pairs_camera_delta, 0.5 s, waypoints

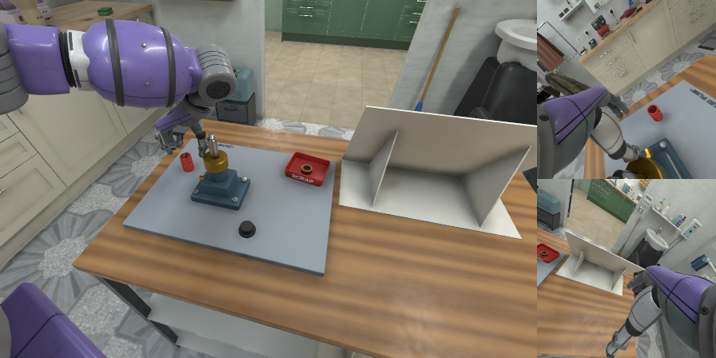R 349 19 167, 0 71 71, 52 -60 61, 96, tips 15 -12 123, 21 106 124, 4 106 125, -13 107 122. L -191 -68 588, 0 71 70, 97 18 -18, 64, tips 15 -12 124, 24 -90 126, 6 -90 126, -10 -40 66. Base. Head 31 45. Camera 1312, 0 -71 -71

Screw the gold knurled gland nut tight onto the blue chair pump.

R: position x=+1 y=+0 z=+0 | L: position x=+37 y=-3 z=+4 rotation rx=+0.3 ry=-4.8 rz=-4.9 grip=+12 thumb thumb_x=+4 thumb_y=+13 thumb_z=+0 index index_x=+0 index_y=+0 index_z=+0 middle middle_x=+0 middle_y=+0 middle_z=+0 ring ring_x=+0 ring_y=+0 ring_z=+0 | base forward=+0 left=+0 turn_left=+0.0
